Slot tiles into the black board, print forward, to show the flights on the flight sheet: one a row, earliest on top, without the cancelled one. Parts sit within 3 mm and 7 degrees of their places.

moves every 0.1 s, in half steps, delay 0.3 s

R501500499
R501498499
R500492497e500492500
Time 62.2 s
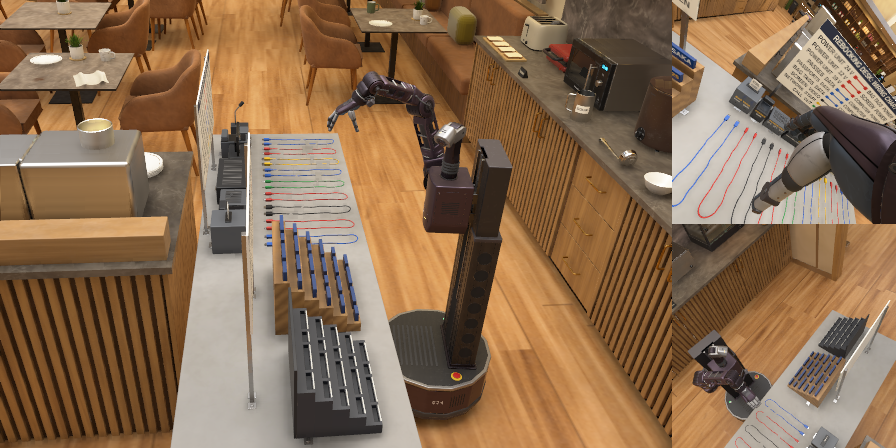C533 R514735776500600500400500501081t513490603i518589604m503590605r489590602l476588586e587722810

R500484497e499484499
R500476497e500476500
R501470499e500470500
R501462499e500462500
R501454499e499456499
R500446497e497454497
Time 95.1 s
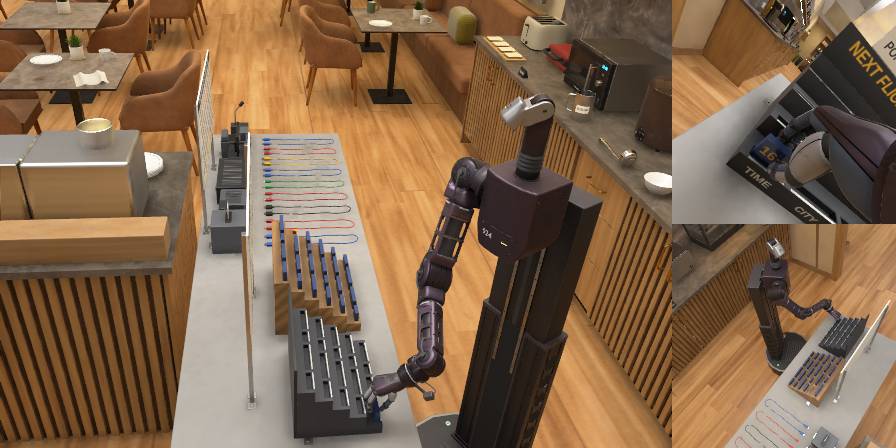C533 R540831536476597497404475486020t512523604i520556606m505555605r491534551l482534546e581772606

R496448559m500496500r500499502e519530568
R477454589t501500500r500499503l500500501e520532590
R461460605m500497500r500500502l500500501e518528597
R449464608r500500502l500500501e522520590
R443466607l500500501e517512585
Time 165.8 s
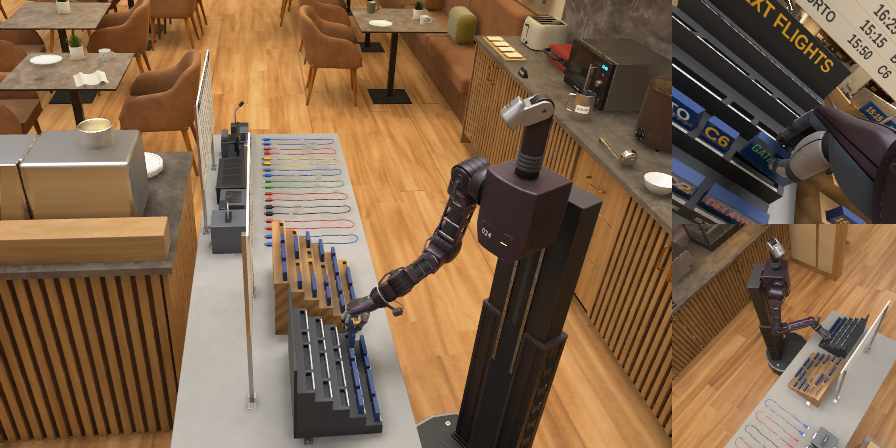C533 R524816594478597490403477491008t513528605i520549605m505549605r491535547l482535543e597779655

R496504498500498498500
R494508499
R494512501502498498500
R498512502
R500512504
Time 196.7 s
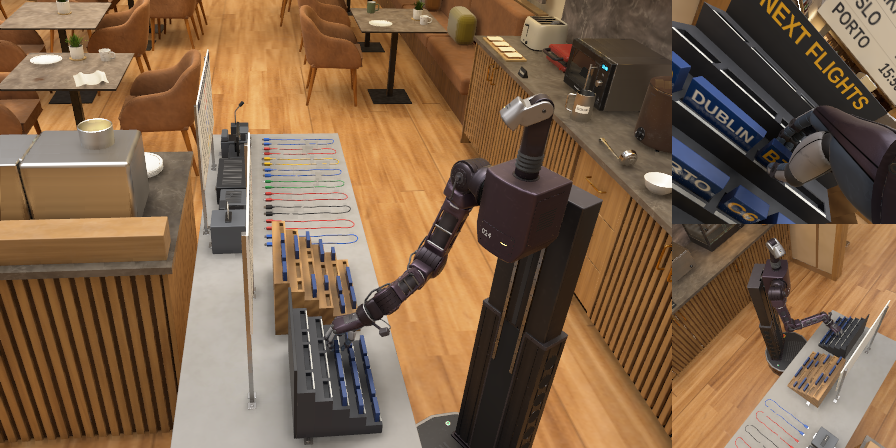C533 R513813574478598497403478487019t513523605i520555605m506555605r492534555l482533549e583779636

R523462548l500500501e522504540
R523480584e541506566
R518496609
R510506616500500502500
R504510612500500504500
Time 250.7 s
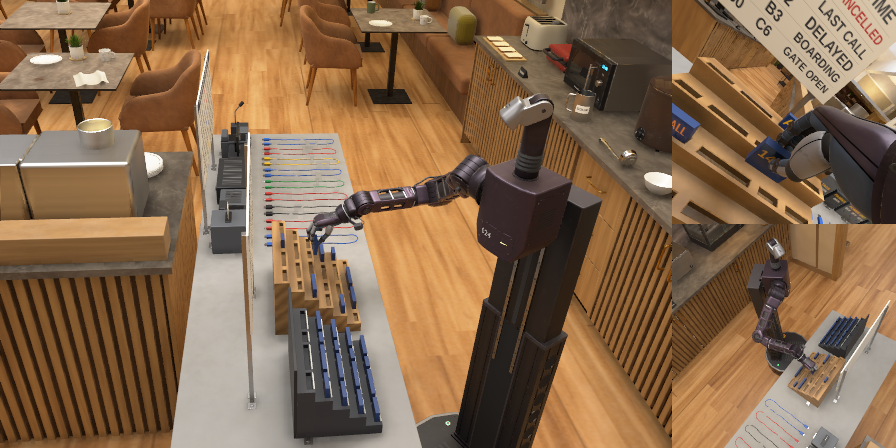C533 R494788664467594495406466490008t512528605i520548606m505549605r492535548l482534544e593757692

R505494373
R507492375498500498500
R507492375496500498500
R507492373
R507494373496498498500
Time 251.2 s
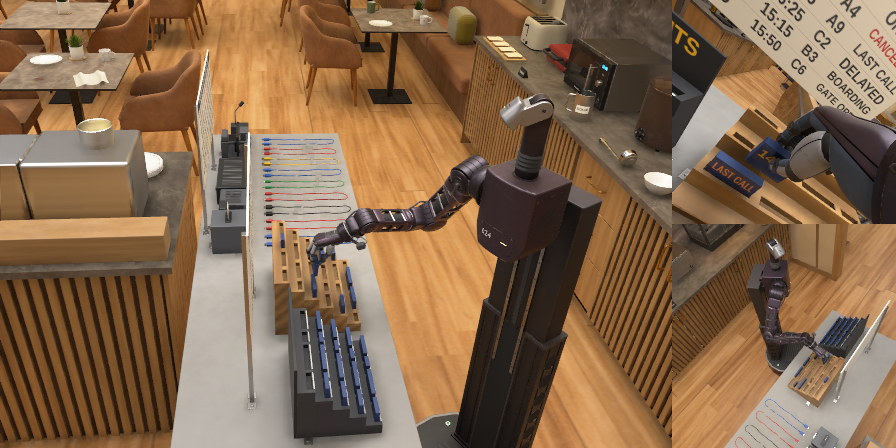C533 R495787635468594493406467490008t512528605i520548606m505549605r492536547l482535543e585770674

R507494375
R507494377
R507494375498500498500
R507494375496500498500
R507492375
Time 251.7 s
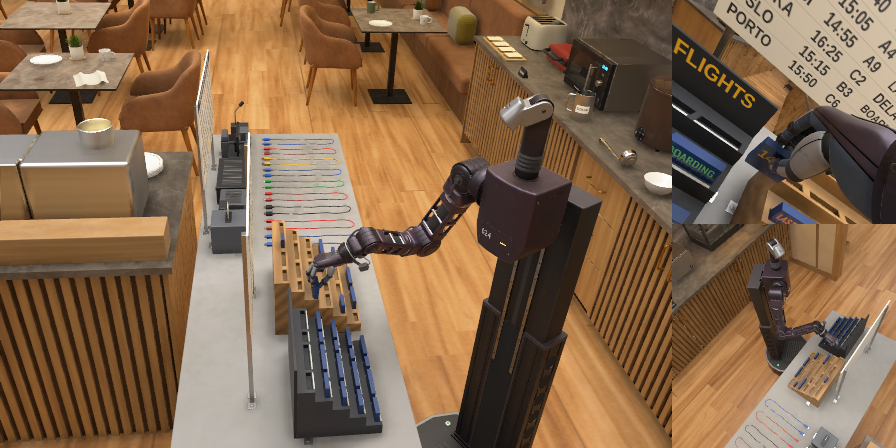C533 R497785605469595490406468491008t512528605i520548606m505549605r492536547l482535543e579777651

R509492376e484490403
R509492376498500498500e484484405
R509494376496500498500
R507494375
R509492374496498500500
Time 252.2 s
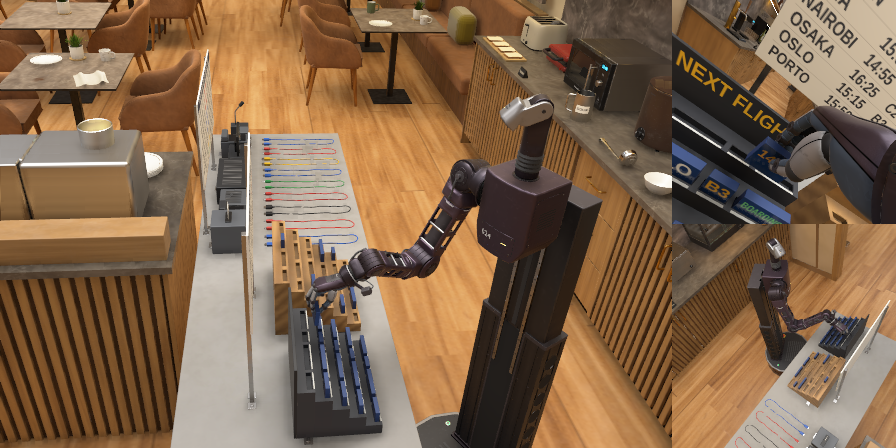C533 R498784575470595488405469492008t512528605i520548606m505549605r492536547l482535543e575776627

R507494375e470458425
R502506381e450448441
R491522394498500500500t502511497i498494498m500497499e440442450
R486534421e452450461
R487538451e465462474
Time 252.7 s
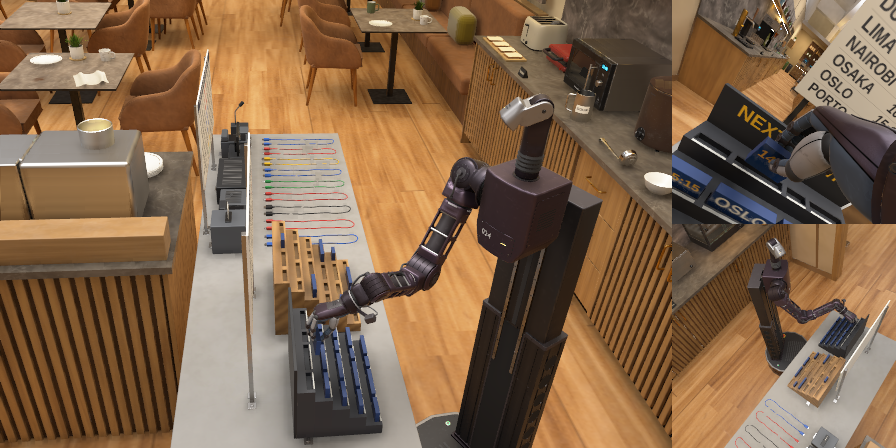C533 R499783545471595486405469492008t512528605i520548606m505549605r492536547l482535543e569767606

R492526479e481480488
hold
R502502502
hold
hold
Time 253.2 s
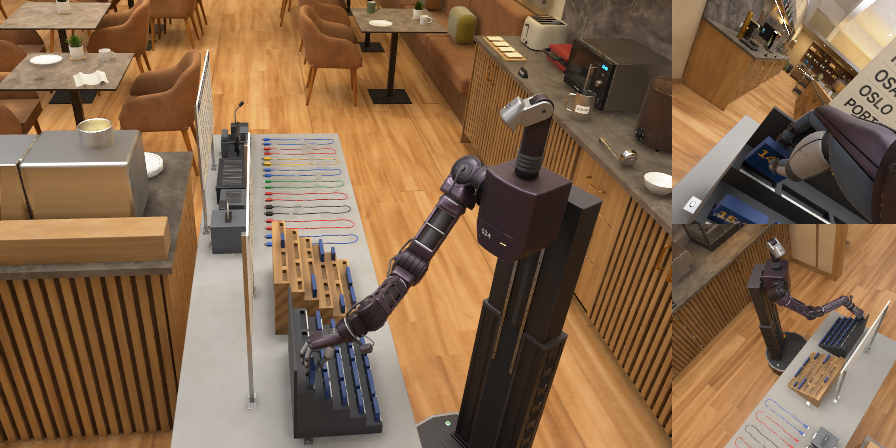C533 R496790531471595486405470492008t512528605i519549606m505550605r492536547l482535543e562759600

hold
hold
R502498504
hold
hold
hold
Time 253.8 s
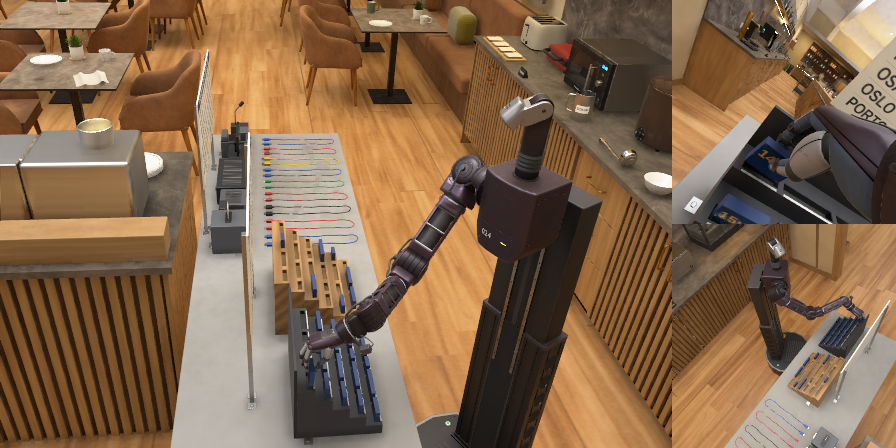C533 R496790531471595485405470492008t512528605i519549606m505550605r492536547l482535543e562760601

R500504500502504500500
R498510500502506498500e493492493
R500512500500506498500e490492499
R500510504e488496505
R501510506e495500507
R502512504502500500500e498500502
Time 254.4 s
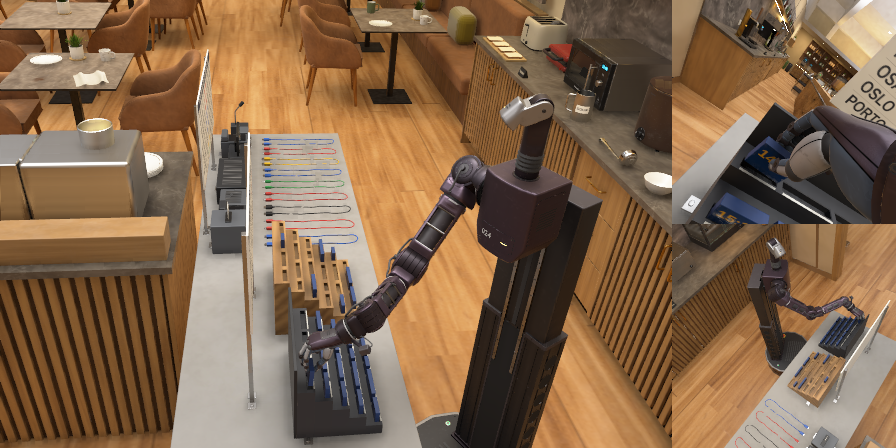C533 R496791532471595486405471494008t512528605i519549606m505550605r492536547l482535543e561759600

R505516493512500501500e500488482
R505518487523500504500t501508498i499495498m500497499e496472464
R503512488521500504500t500503499i500498499m500499499
Rt500499500i500501500m500501500
Rt500497500i500503500m500504500
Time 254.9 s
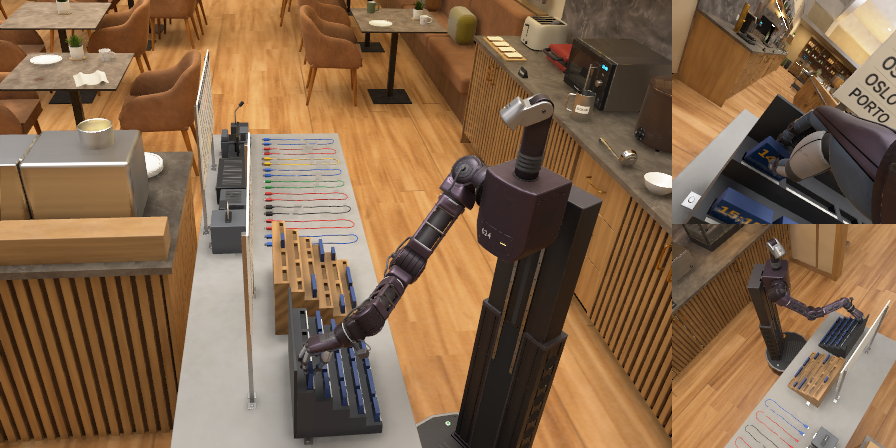C533 R495795532471595491405471494008t513528605i519549606m505550605r492536547l482535543e560757598

Rt500495500i500505500m500505500
Rt500495500i500507500m500506500r500500501l500500502
Rt500497500i500505500m500503500r500498506l500499502
Ri500502500r500498505l501498505
Rt501501500r500499503l500499503
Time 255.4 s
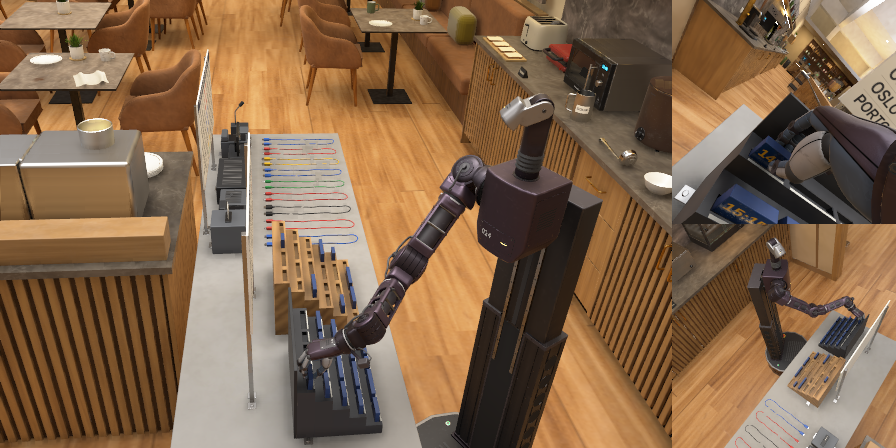C533 R495796531470595497405470492016t512524605i520552605m505554605r492536547l482535543e560755596

Rr500500502
Rl500500501
Rr500500502l500500501
Rm500502501r500500502l500500501
Rl500500501
R502488500l501499502
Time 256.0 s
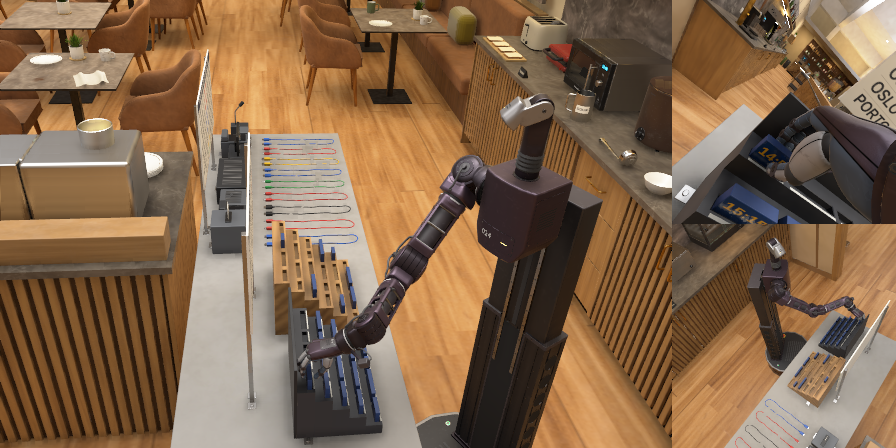C533 R495796531470595497405470492020t513523605i520556605m505555605r492534554l482533548e560755596

R502466500e487496507
R509450507m501501500l500500501
R518446522
R524460552
R525478584m500499500e514556577
R520496611e535568587
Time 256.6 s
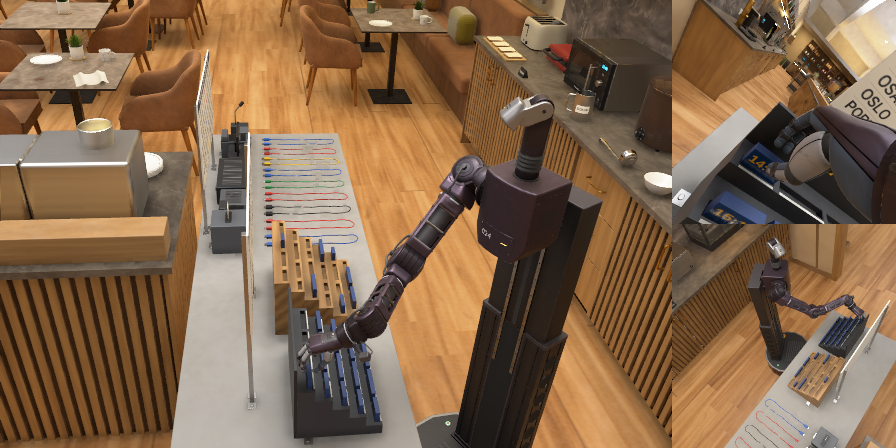C533 R496788532470595497405470492021t513523605i520556605m506557606r492534555l482533550e558756600

R513506619e542566592
R505512622e530550597
R503514620502500502500e531542599
R503512620e547540588
R504512618500500502500e566540571
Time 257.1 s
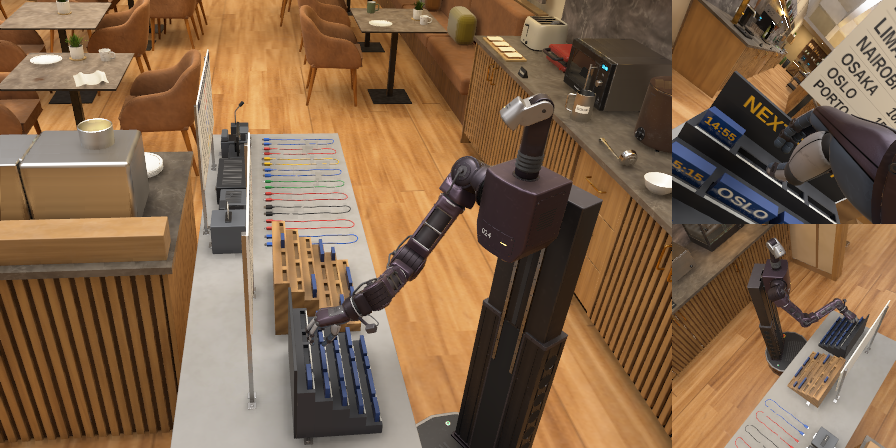C533 R500787556470595497405470492020t513523605i520556605m506556606r492534555l482533550e564769620

R504512618500500502500e573536563
R505512620e558522574
R505512620502500502500
R503512620
R502514618500500502500
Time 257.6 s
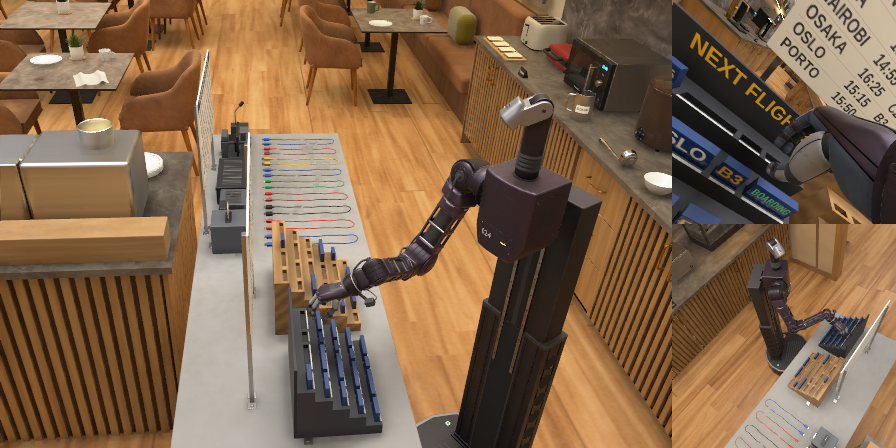C533 R500790585469595496405469491020t513523605i520556605m506556606r492534555l482533550e577778638

R502512616
R504512616500498502500
R502510616
R502510618
R502512616e532454595
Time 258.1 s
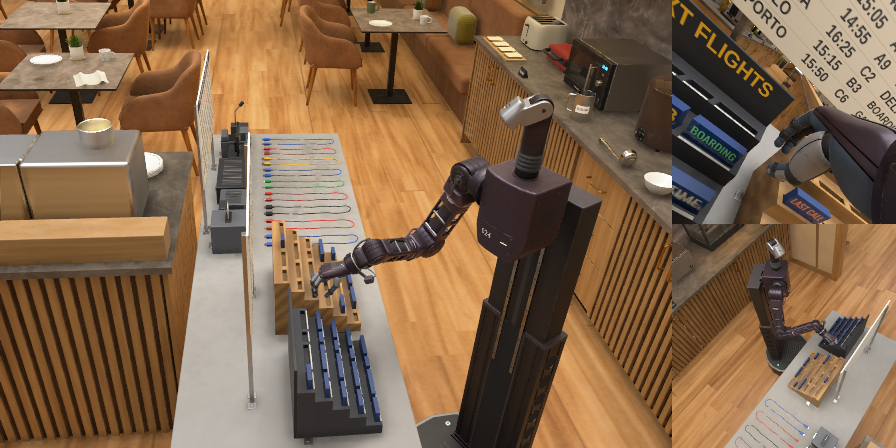C533 R501793614468595496406468491020t513523605i520556605m506556606r492534555l482533550e585775663

R502512618
R502512616500500502500
R502512616
R502512616
R502512618
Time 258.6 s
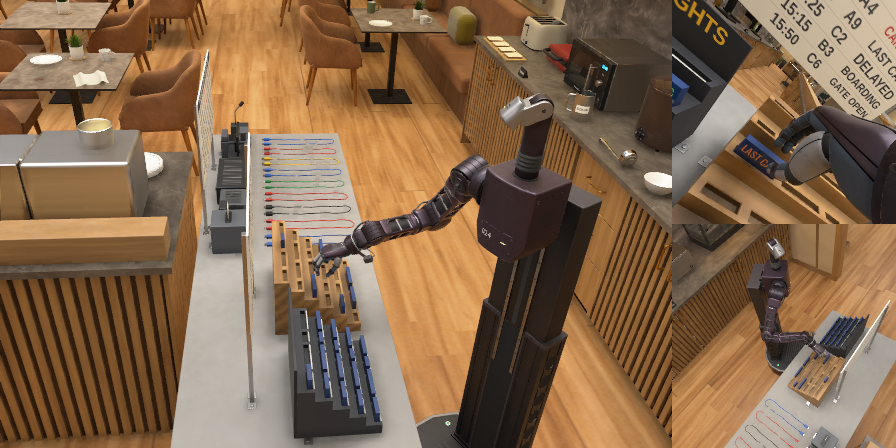C533 R501795642467594496406467490020t513523605i520556605m506556606r492534555l482533550e593764685

R502512618502500502500
R502512616
R502512616
R496518615500500500500
R488532614
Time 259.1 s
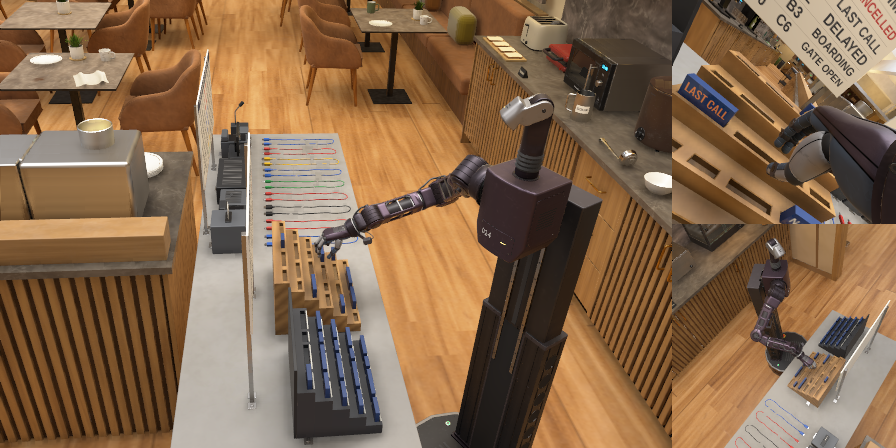C533 R501798671466594496407466489020t513523605i520556605m506556606r492534555l482533550e599750699

R484544594
R487552564
R493550531
R499544508
R502530498
